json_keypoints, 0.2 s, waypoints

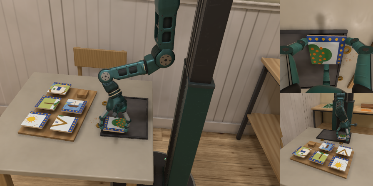R 235 98 784, 5 4 -100, 88 -47 3, 108, tips 0 -63 152, 56 32 153, -51 29 153. Base. Camera 112 1017 1599, 2 -83 -56, -100 -7 7
{"arm": {"points": [228.2, 93.0, 903.6, 178.3, 127.5, 782.0, 290.9, 67.7, 785.7], "thumb": [0.0, -63.1, 152.4], "index": [55.8, 32.2, 152.6], "middle": [-50.9, 29.4, 153.2]}, "base": [0.0, 0.0, 0.000]}

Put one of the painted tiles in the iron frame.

{"arm": {"points": [227.5, 91.0, 895.4, 183.9, 121.6, 774.0, 283.9, 69.5, 777.4], "thumb": [0.0, -49.2, 152.1], "index": [39.3, 19.7, 152.6], "middle": [-38.9, 22.4, 152.3]}, "base": [0.1, 0.0, 0.001]}
